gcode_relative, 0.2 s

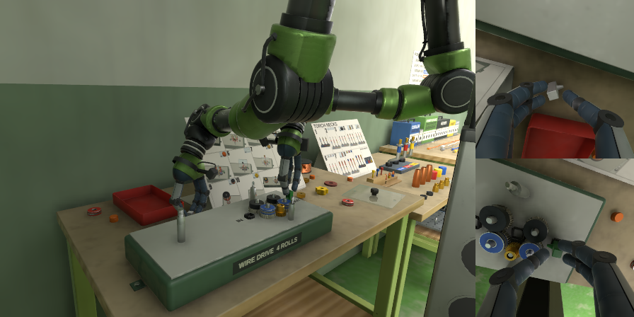R 277 -50 107, -1 -4 -100, 18 -98 4, 15, tips 0 -16 146, 12 13 146, -12 18 147. L 468 118 41, 0 0 -100, 0 100 0, 22, tips 0 20 145, 12 -18 146, -12 -20 146. Base. Camera -65 609 360, 59 -77 -24, -79 -62 3

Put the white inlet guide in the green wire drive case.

T1 G91 G1 X0.2 Y-0.1 Z7.0 A0.9 B-0.3 C0.0 S16.3
T1 M100 (thumb) 0.0 -0.9 0.0
T2 G91 G1 X0.0 Y-0.1 Z-1.7 A0.0 B0.0 C0.0 S23.5
T2 M100 (index) 0.0 -1.0 0.3
